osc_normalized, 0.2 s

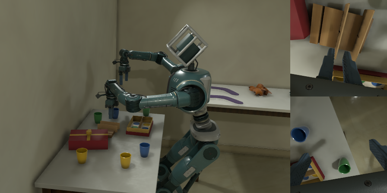R 459 -383 240, -1 0 -100, -25 -97 0, 110. L 505 7 114, 1 0 -100, -17 -99 0, 17. Base. Camera 298 1765 829, 0 -95 -31, -100 -1 5

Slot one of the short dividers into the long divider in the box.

[0.000, 0.000, 0.000, 0.000, 0.000, 0.000, -1.00, 0.002, 0.001, -0.084, 0.000, 0.000, 0.000, 0.70, 0.000, 0.000, 0.000]
